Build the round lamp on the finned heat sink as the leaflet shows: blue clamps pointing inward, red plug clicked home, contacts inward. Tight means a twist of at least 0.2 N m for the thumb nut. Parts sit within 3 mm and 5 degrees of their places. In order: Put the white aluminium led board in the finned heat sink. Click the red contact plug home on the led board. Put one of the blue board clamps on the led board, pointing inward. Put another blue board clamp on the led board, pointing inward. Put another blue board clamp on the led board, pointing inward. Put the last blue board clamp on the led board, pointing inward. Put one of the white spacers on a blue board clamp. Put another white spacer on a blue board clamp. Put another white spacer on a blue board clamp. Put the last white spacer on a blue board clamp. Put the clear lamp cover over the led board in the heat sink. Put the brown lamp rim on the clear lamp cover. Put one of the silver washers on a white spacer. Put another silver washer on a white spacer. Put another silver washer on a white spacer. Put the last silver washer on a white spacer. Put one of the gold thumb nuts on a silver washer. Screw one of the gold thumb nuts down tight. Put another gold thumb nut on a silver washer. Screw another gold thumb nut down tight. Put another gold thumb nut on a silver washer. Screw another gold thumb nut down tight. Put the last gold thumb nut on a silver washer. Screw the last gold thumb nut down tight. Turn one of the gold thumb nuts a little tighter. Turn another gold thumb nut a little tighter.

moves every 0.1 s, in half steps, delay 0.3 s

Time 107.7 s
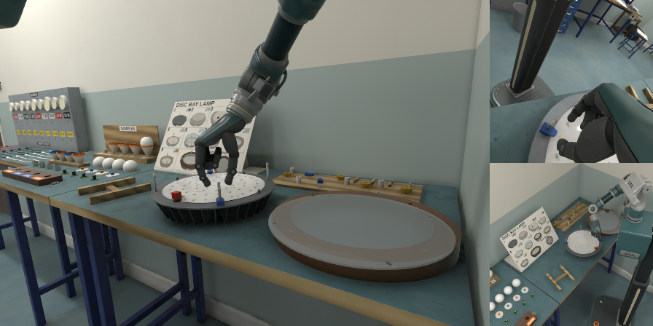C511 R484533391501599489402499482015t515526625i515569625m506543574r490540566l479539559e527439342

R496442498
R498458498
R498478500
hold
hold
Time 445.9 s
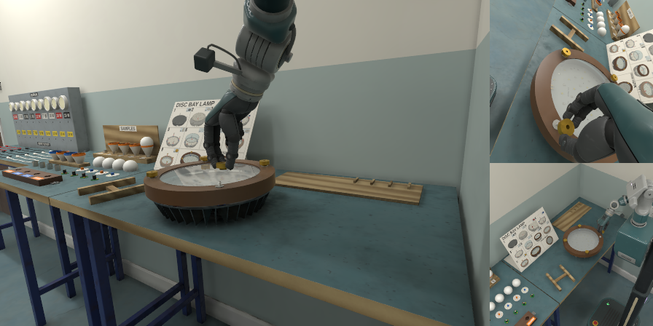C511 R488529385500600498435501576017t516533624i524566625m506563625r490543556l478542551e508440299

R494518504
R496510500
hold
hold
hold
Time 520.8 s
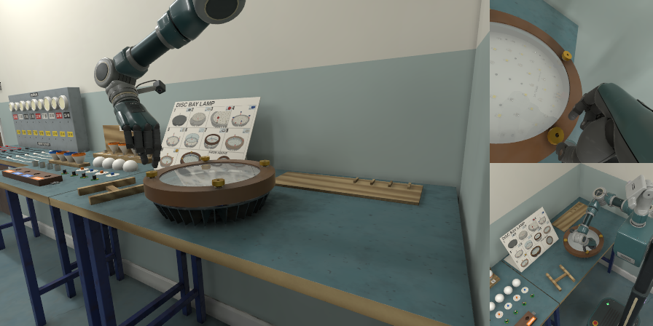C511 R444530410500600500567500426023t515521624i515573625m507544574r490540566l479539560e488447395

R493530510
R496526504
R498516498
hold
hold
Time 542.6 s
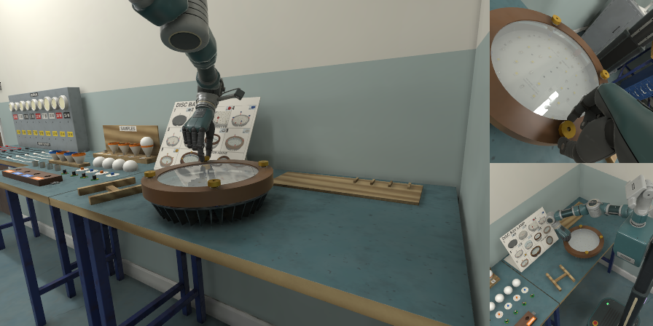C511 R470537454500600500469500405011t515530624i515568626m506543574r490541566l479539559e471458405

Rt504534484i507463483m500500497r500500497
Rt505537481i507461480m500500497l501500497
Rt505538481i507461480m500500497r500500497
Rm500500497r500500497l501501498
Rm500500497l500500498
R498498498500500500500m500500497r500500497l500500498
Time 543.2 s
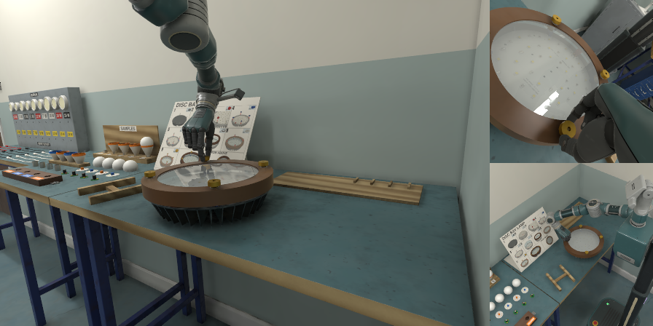C511 R469537454500600500469500405007t515532624i516565625m506543571r490540563l479540557e471458405

hold
Rt506537481m500500497r500501497l500501498
hold
hold
R498498496m500501498r500501498l500501498
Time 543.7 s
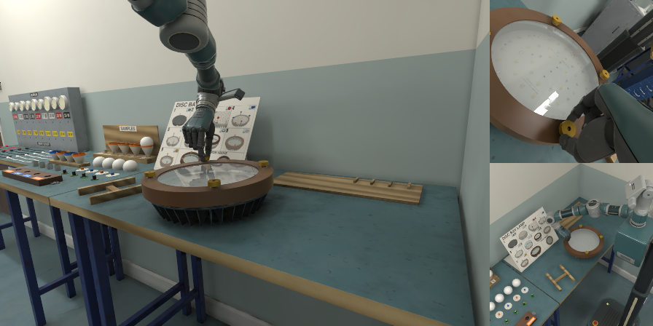C511 R470537454500600500469500405007t515533624i516565625m506543566r490541558l478540553e471458405

hold
hold
R498500496500516500500
R498502494500532500500m500501499r500501499
R496504494500536500500
R496502494500534500500
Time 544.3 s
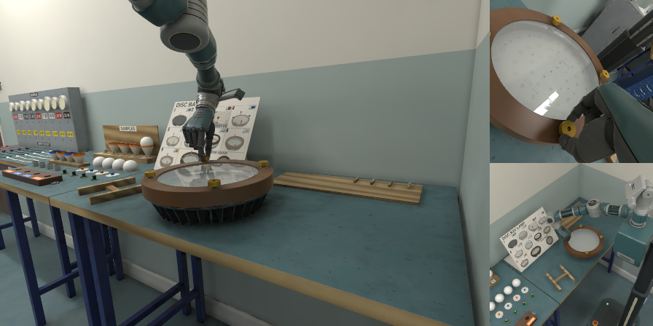C511 R470537454500600500465500406007t515532624i515565625m506544563r490542556l478542551e471458405

R496502496500522500500
hold
R496502496500502500500
hold
R496502496500502500500
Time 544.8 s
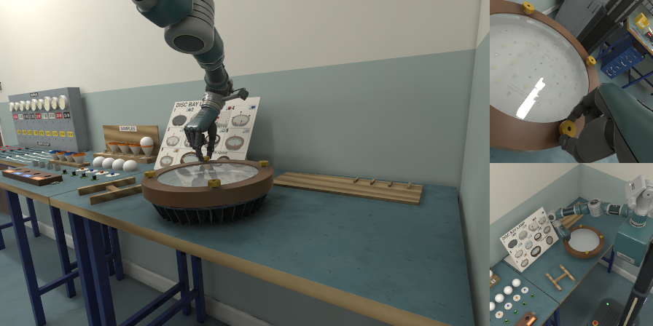C511 R470537454500600500444500417008t515532624i515565625m506545562r490543556l478542551e474459402

R496504494500510500500e502498500
R496506494500520500500
R496504496500524500500
R496502496500524500500
R496502496500516500500
hold
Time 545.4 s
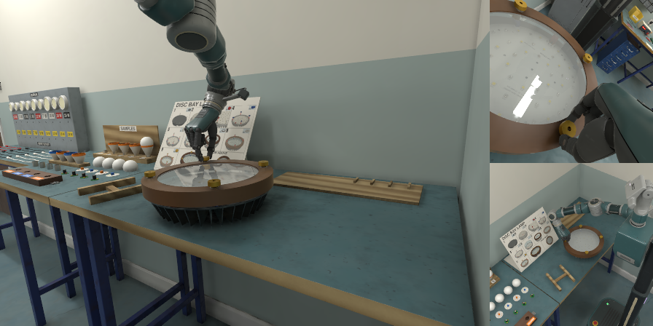C511 R470537454500600500436500423008t515532624i515565625m506545562r490543556l478542551e477458401

hold
R494504498500514500500
R494506498500528500500
R494504498500534500500
R494504498500534500500
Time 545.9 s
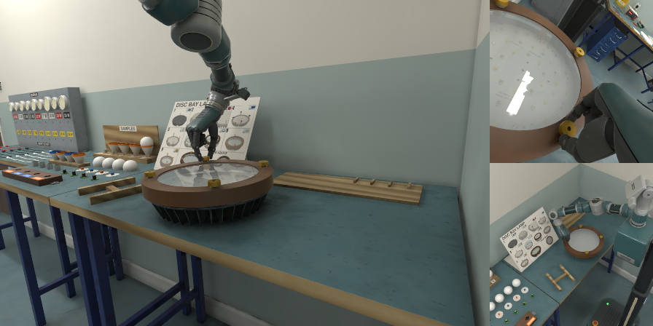C511 R470537454500600500428500430008t515532624i515565625m506545562r490543556l478542551e479459399

R494504498500534500500
R494504498500532500500
R494502498500520500500e513502487
hold
hold
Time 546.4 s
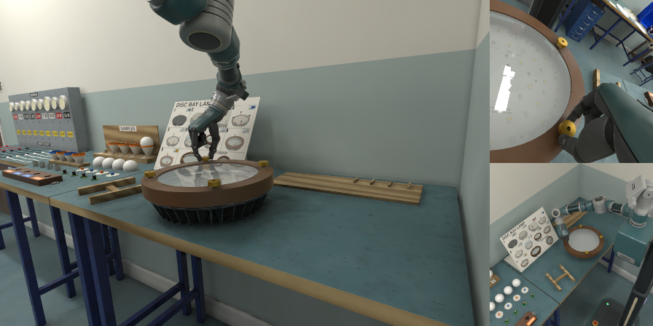C511 R470537454500600499411500455008t516532624i515565625m506545562r490543556l478542551e486460393

R494504500500514500500
R494506500500530500500
R494504500502534500500
R496504500502534500500e524500471
R496504500500534502500
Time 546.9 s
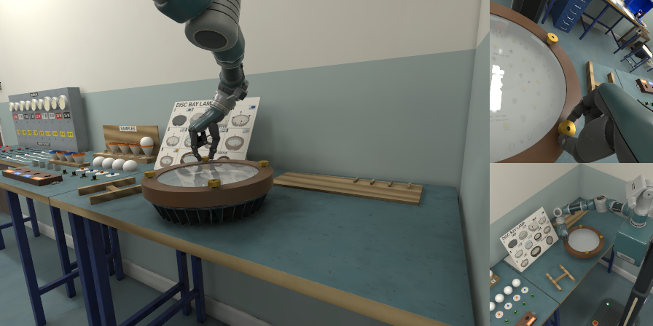C511 R469537454500600499405500467008t517532624i515565625m506545562r490543556l478542551e489460390

R496504500500532502500
R494504500502520500500
hold
R494504500500502500500
hold
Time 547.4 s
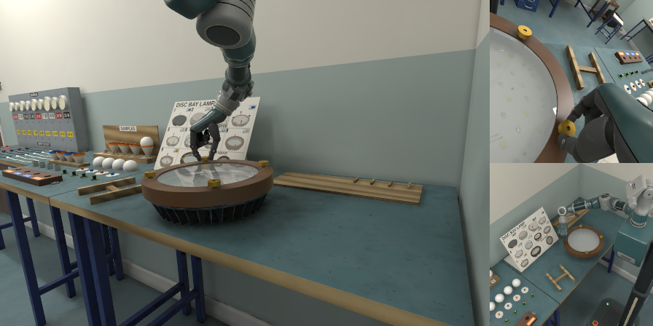C511 R470537454499600499400499496008t517533624i515565625m506545562r490543556l478542551e495460383

R494504500500502500500
R494504502500514500500
R494506502500526500500
R496504502502534500500
R496504500502536498500e522498469
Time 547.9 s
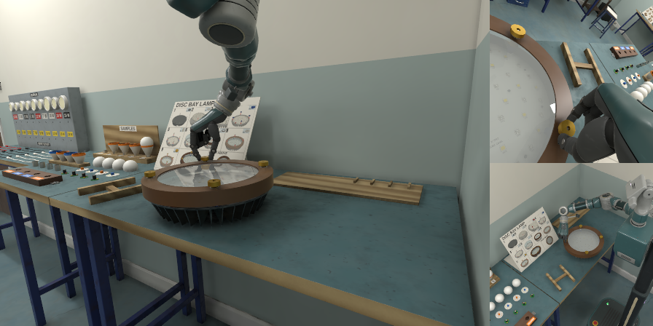C511 R469537454499600499400499500008t517532624i516565625m506545562r490543556l478542551e495460382

R496504500500534500500t502537481
R496504502500532500500
R496504502502522500500
hold
hold
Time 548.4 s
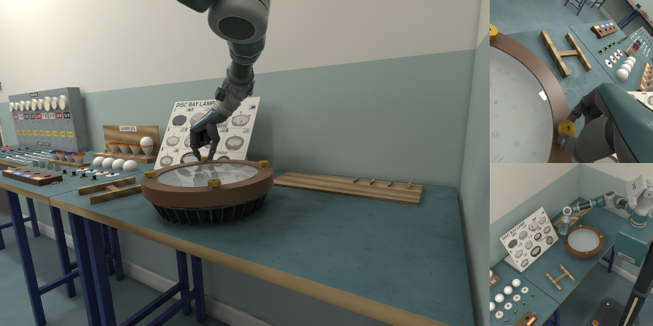C511 R469537453499600499404499530008t517532624i516565625m506545562r490543556l478542551e501460374

R496504504500514500500
R496504504500528500500
R496504502500534500500e515488479
R496502502502536498500
R498502502502536498500
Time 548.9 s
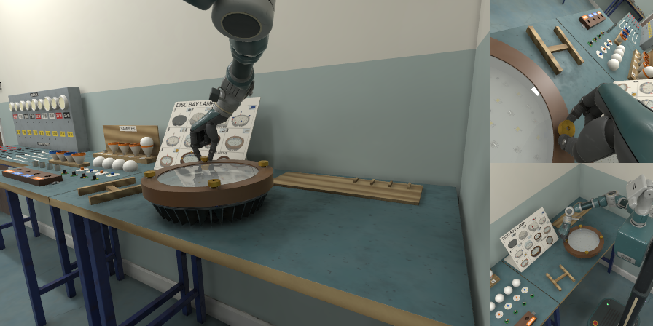C511 R469537453499600499409499542008t516532624i516565625m506545562r490543556l478542551e502460371

R498502502502532500500
R498502504500520500500
R500502504500510500500
hold
R500502504t509538481
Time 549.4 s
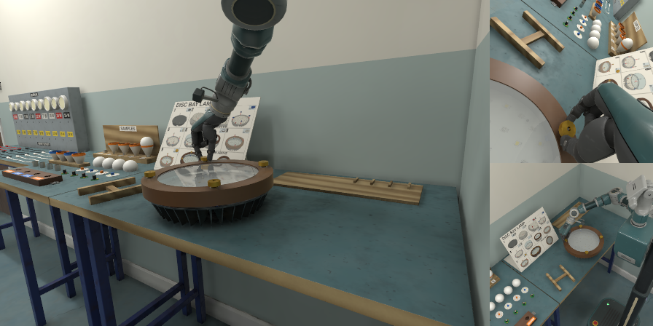C511 R469537453499600500425499566008t512532623i516565625m506545562r490543556l478542551e506456367

R500502504502502498500
R500504504502512498500
R500504504500522498500t510538481i506462480
R500502504500526498500
R498502502500524500500
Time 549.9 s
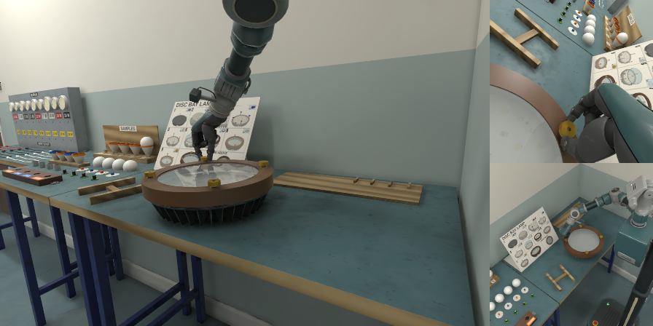C511 R469537453499600500428499569008t512532623i517564625m506545562r490543556l478542551e506456366

R498502502502516500500
hold
hold
Rt511538480i506463480
R500502504500502498500
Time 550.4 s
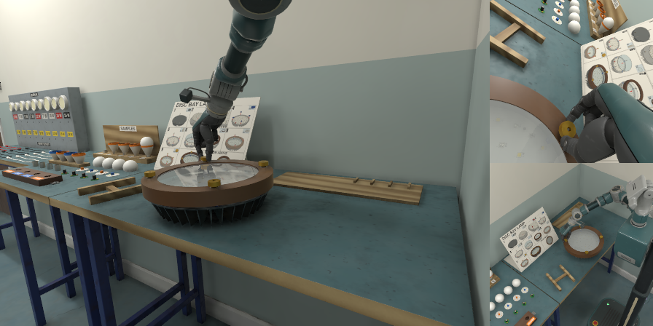C511 R469537453499600500441499581008t512532624i517564625m506545562r490543556l478542551e507453365

R500502504500512498500
R500504502500522500500
R500502502502526500500t512539480i506464482e504480502
R500502500500526498500
R500502502500516498500
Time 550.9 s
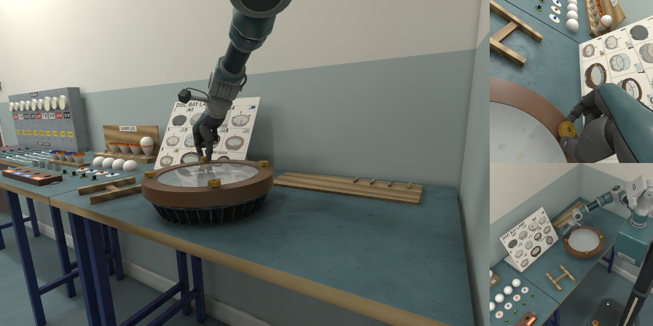C511 R469537453499600500445500584009t513531624i517563625m506545562r490543556l478542551e508452365

hold
hold
R500502502500514500500
R500504502500524500500
R500502500500528500500t513540480
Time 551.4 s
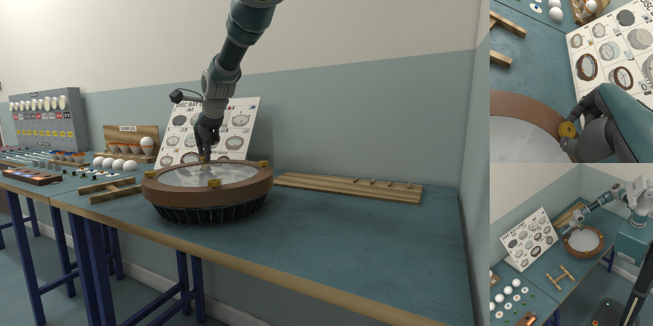C511 R469537453499600500457500590009t513531624i516564625m506545562r490543556l478542551e508449366

R500502500500526498500
R500502500500518498500
hold
hold
R500502500500512500500
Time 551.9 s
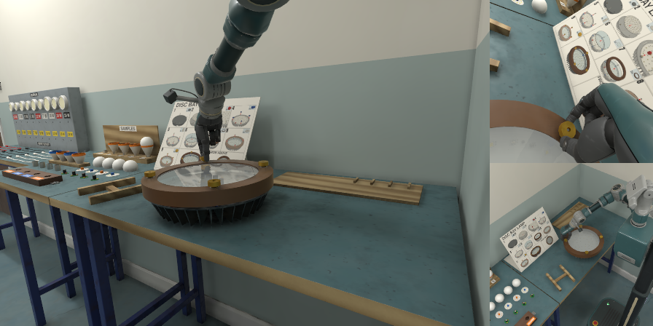C511 R469537453499600499474500596009t513531624i516564625m506545562r490543556l478542551e508452364

R500504500500522500500
R500504500500528498500t514540479i506465482
R502504500500528498500
R506502498500518498500t497532483i507464480
Rt492511496i504482490
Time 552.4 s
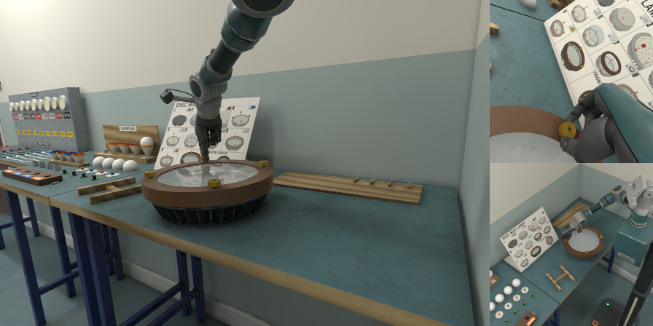C511 R468537453499600499484500599006t520533624i516563625m506545562r490543556l478542551e508456362

Rt492509496i503485492
Rt487481511i497515509m500498512r500498510l501497509
Rt486482510i497513508
Rt487483509i498510506r500498509
R498494500t487488506i499502502
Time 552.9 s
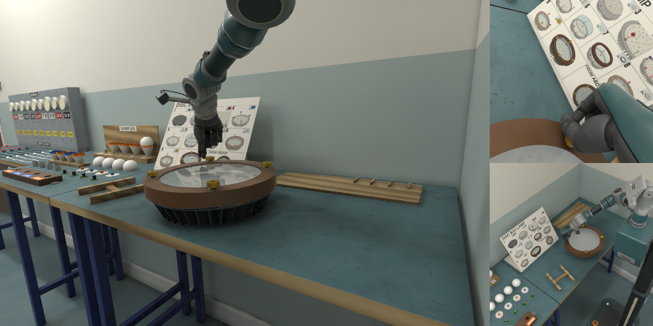C511 R469537453499600500494500600000t528557614i519544618m506545563r490543556l478542551e507457361

R498492500i500500501
R498494500t489491504i499501501
Rt489490503
Rt490493501i499499500m500500498r500501498l500501498
R496488500m500500497r500500497l501500497
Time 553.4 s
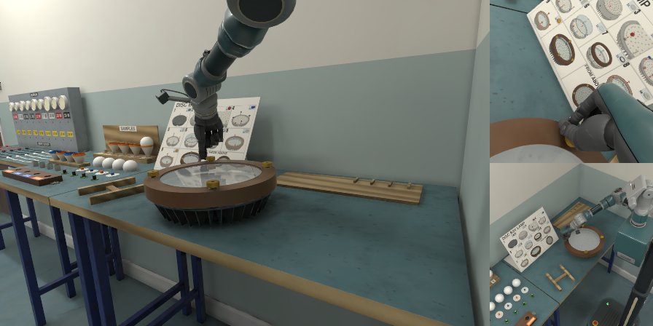C511 R469537453500600500494500600000t527550621i517550625m506543574r490540566l479539560e508457361

R496480500t491492502m500500497r500500497l501500497
R498476498t491493502i499500500m500500497r500500497l500500498
R498478498i498501500m500500497l500501498
R496486500t491493501i498502500r500501498
hold
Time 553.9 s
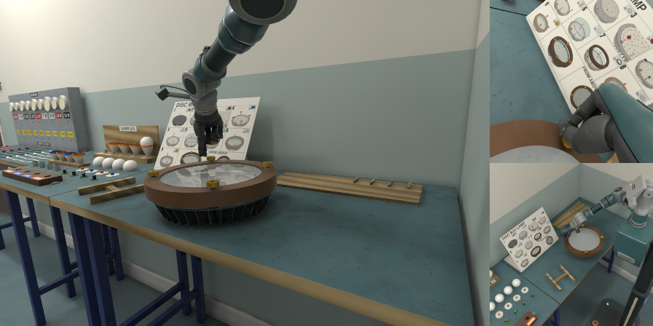C511 R469534453500600500494500600000t527548620i517548625m506543571r490540563l479539557e508455360

hold
Rt492494501i497504501
Ri497505501
Rt492494501
Rt492494502i496505501
R496500500t492494502i496506502
Rt493494502
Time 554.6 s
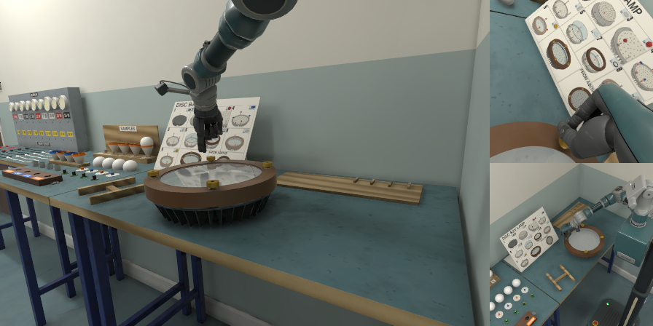C511 R469532453500600500494500600000t527545618i517547624m506543569r490541561l479540555e508455360

R498500500
Rt498501500i498497499
Rt497489502i498501500m500500506r500499505l500499504
Rt497492503
Ri497510501r500500502l500500502
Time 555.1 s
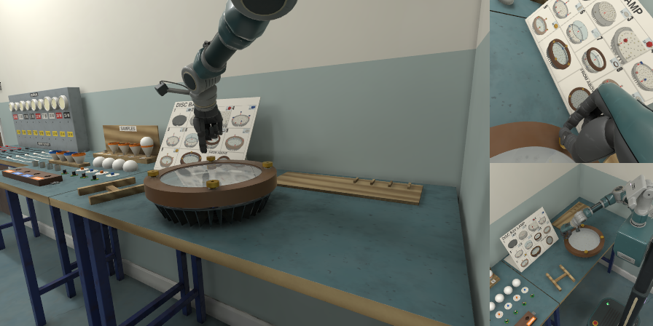C511 R469532453500600500494500600000t520539620i516553626m506543569r490541561l479540555e508455360

Rt498493501i497516501r500500501l500500501
Rt499488501i498520501
Rt499484501i499521499
Rt499484501i499521498
Rt500486500
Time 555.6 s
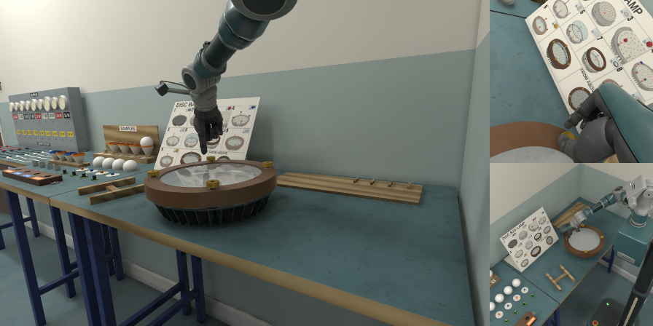C511 R469532453500600500494500600012t517527623i515564628m506543575r491540565l479539559e508455360

Rt500486500i500519499
Rt499482501i500519499
Rt500484500i501516498
Ri501510498
Rt500491498i501505498
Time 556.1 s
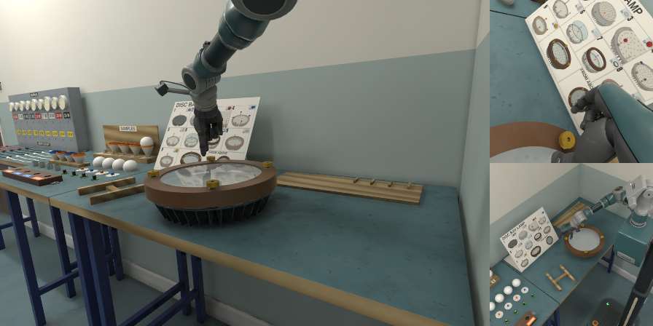C511 R469532453500600500494500600051t516503624i514595626m506543575r491540566l479539559e508455360

Rt499494499
hold
hold
R502494498500518500500t500506501i500499500
R506488496500538500500t500512501i500493500
R510484495500554500500t500513501i500490500
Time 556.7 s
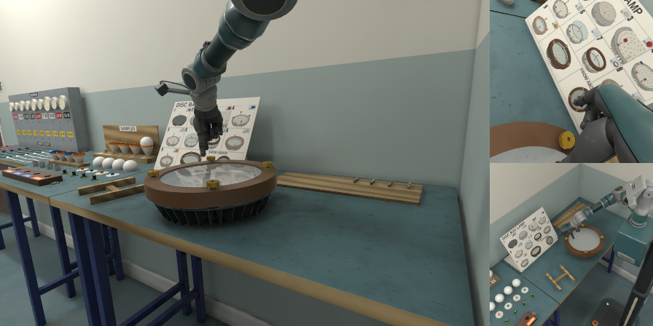C511 R469532453500600500494500600070t515488623i515602625m506543575r491540566l479539559e508455360

R514486495500560498500t500513500e492518507
R510500499500546498500t500512500i500491499
R504514500500526500500t500513500i500488500
R502512498500512500500t500513500i500487500
R498504498t500511500i500488500
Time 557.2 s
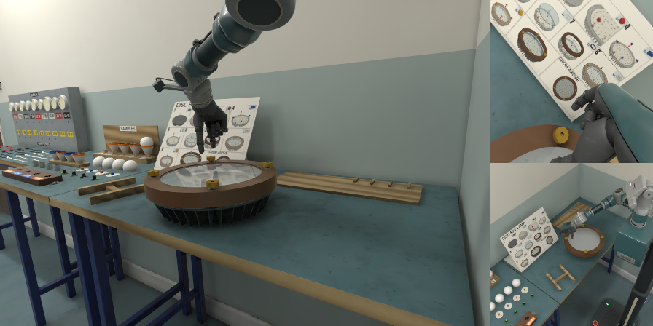C511 R472529452500600500534500594049t515504624i515591625m506543575r491540566l479539559e507460361

Rt500503500i500497500m500500499
Rt500498500i500499500
Rt500502500i500497500
hold
Rt500501500i500499500
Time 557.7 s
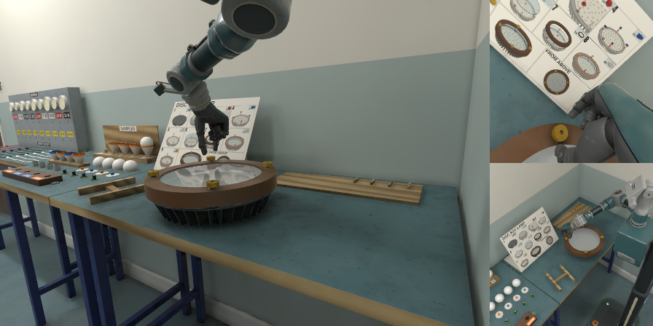C511 R473532452500600500541500591028t515517624i515576625m506543574r491540566l479539559e506461361

Rt500505499i500495499m500500499r499500499l500500499
Rt500501500i500499500m500500501r499500500l500500501
Rt500505499i500495499m500500499l501500500
Rt500500501i500501500m500500501r500500501
R498500500t500502500i500498500
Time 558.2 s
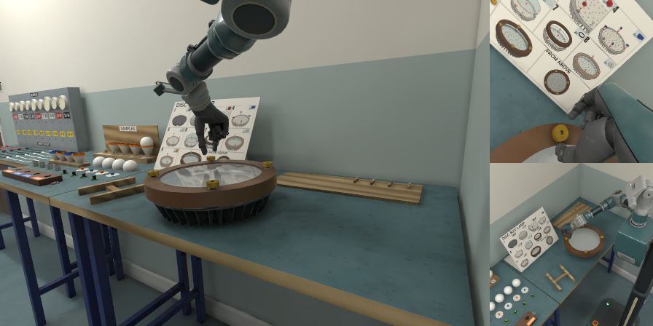C511 R473532452500600500541500591021t515521624i515571625m506543574r490540565l478539559e506461361

R496510500t500499501i500502501
R496522498498498498500t500499500
R496526498
R498522500500500500500
R498512500
hold
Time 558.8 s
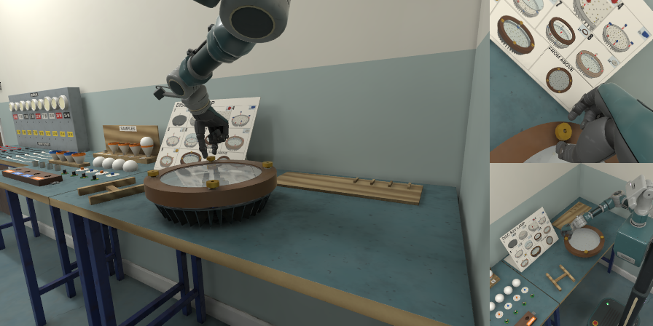C511 R473536452500600499540501591021t515521624i515572626m506543574r490540566l479539559e505463362

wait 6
Rt500505500i500494500
R500500498
Rt500505500i500494500
Rt500505500i500494500
Rt500504500i500494500
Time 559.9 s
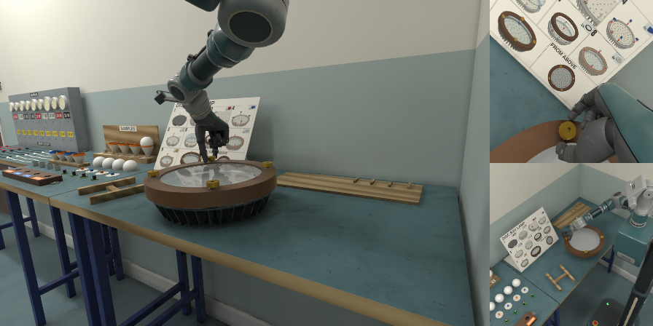C511 R473537452500600499541501591018t515523624i515570626m506543574r490540566l479539559e505464362

Rt500504500i500499500
Rt500501500i500496499
Rt501515495i502481494m500500499r500501499l500500499
Rt503530488i506467486m500500497r500500497l500500498
Rt505539480i509458477l501500497
Rt506538481m500500497r500500497
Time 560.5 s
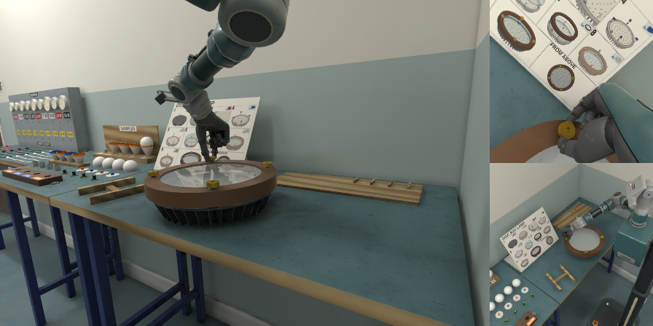C511 R473537452500600499541501591009t515530624i515564626m506543574r490540565l479539559e505464361

Rt506539481m500500497r500500497l501501497
Rm500500497r500500497
Rm500500497r500500497l500500498
Rt507538481m500500497r500501497l500500498
hold
Rm500500497r500501498l500501498
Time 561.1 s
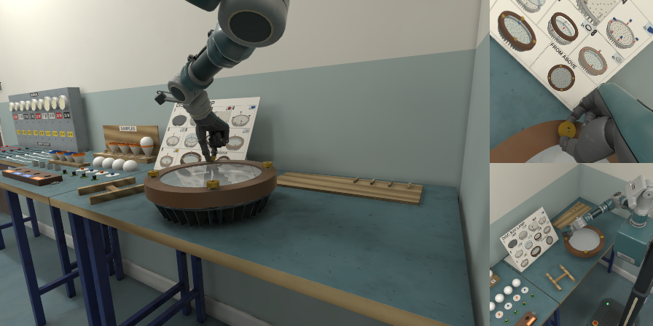C511 R473537452500600499540501591007t514531624i515564626m507543569r490540561l479540555e505464361

hold
R498500498500502500500m500500497r500501498
R498502500500512500500
R498502500500524500500m500501498l500501499
R498502500500528498500r499501499
R498504500498526498500e489508517
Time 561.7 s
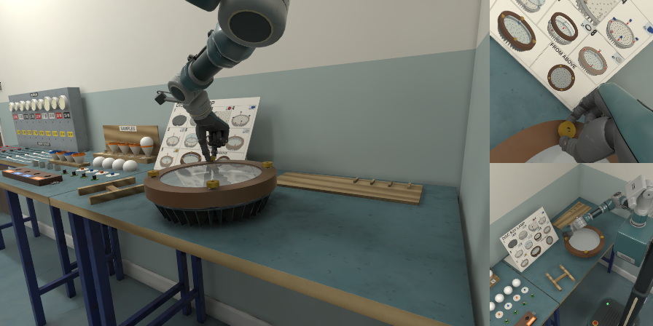C511 R473537452500600499542501591008t514531624i515564626m507544564r490541557l479540552e504465362

R500502498498518500500
R500502498t512538481i508460478r500501499
hold
hold
R498504498500512500500
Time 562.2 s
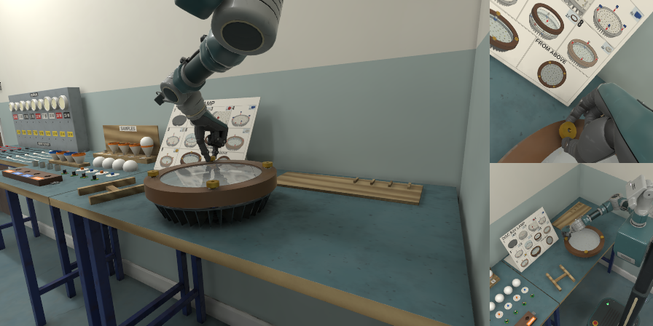C511 R473537453500600499558501581008t510531624i516563626m507545563r490542556l478541551e502466365

R498504500500522500500t514539480
R498504500498526500500
R498502498498526498500
R498502498500518498500
hold
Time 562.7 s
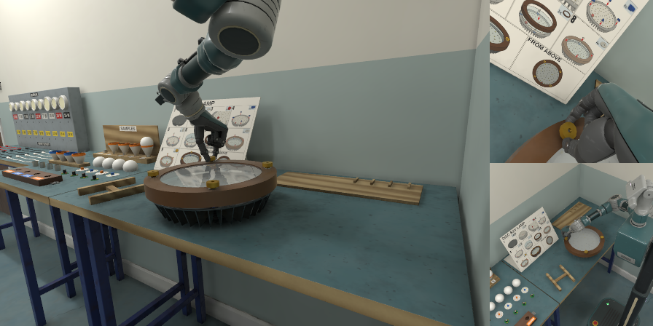C511 R473537453500600499569501572008t508531623i516563625m507545562r490543556l478541551e500468367

Rt514538481i508463480m500501500
hold
Rt511529488i506471487
Rt504511497i502489497m500499500
R490500505t500499500i500501500
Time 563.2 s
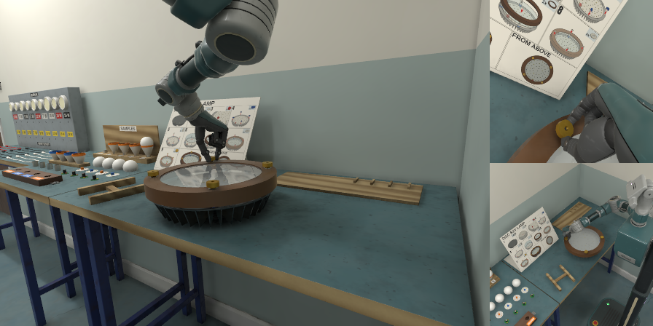C511 R474538452501600499574500568006t512532623i515561625m507545562r490543556l478541551e499469367

Ri500501500
Rt501499500i500501500
Rt502499500i500502500
R492500501500498502500t503495500i500505500m500500502r500499501l500499501
Rt506491500i500510499m500499504r500499502l501498503
Rt506491500i500511499m500499506r500499505l501498505
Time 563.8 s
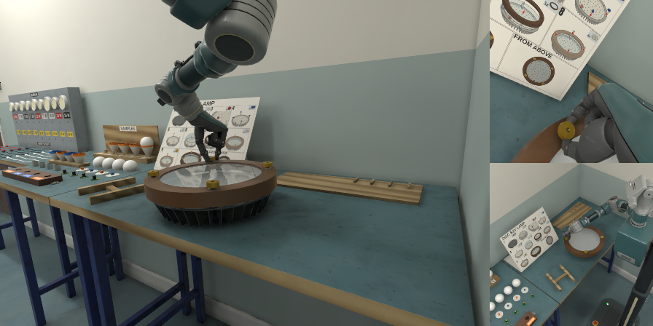C511 R474538453501600499574500568011t509528623i515564625m507544562r490543556l478541551e499470368

Rt503496501i500510500m500500506r500499504
R498496498t501500501i500502501m499500506r500499506
R498486498i500497501m499500506r500499505l500500502
R498476500t500502500r500499505
R496472500r500500502l500500502
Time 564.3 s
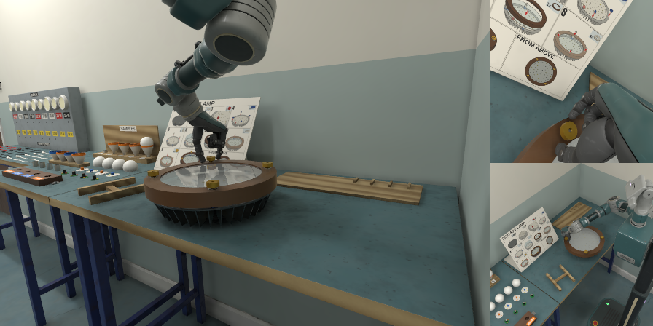C511 R473538453500600499573501568025t515520624i515576625m507543569r490541560l479539556e499469368

R496474500r500500501
R498482500l500500502
Re504490502
hold
hold
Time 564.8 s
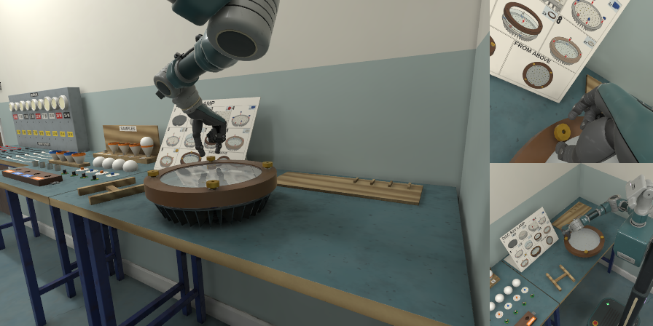C511 R473532453500600499573501568021t515522624i515573626m506543574r490540566l478539558e500467368

hold
hold
R498498498500484500500t500499500
R498498498500466500500
R498498496500450500500
R498500498500442500500
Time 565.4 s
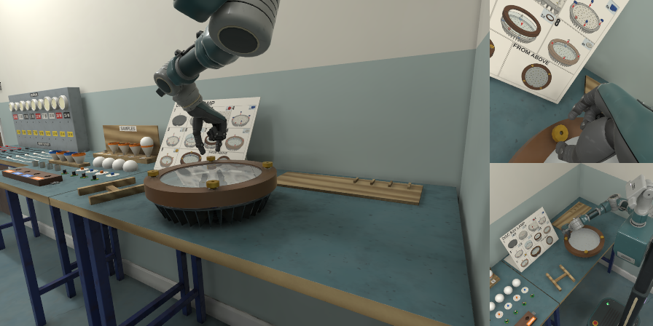C511 R473532453500600499572501569021t515522624i515573626m506543574r490540566l478539559e501466367

R498500498502448500500e522474473
R498500498502462500500
R498498500500480500500
hold
hold
